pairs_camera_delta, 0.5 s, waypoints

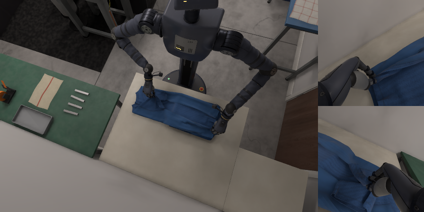R -43 -81 1405, 30 48 83, -35 86 -37, 0, tips 15 39 124, 22 51 126, 4 48 126, -13 47 121, -28 49 110. L 384 170 1295, -15 37 92, 34 -85 40, 0, tips 17 -36 125, 22 -52 126, 9 -51 127, -13 -47 122, -28 -49 109. Base. Camera 2196, -8 -26 -96

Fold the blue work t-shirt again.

R: position x=+6 y=+1 z=+9 rotation rx=-3.7 ry=-4.1 rz=+1.9 grip=+1 thumb thumb_x=+4 thumb_y=+33 thumb_z=-17 index index_x=-3 index_y=-21 index_z=-10 middle middle_x=+2 middle_y=-11 middle_z=-7 ring ring_x=+0 ring_y=+0 ring_z=+0 little little_x=+0 little_y=+1 little_z=+0 | L: position x=-1 y=+3 z=+4 rotation rx=-2.7 ry=-1.1 rz=+0.5 grip=+1 thumb thumb_x=+3 thumb_y=-39 thumb_z=-20 index index_x=-3 index_y=+23 index_z=-11 middle middle_x=-4 middle_y=+13 middle_z=-7 ring ring_x=+0 ring_y=-1 ring_z=+0 little little_x=+0 little_y=+0 little_z=+0 | base forward=+0 left=+0 turn_left=+0.0
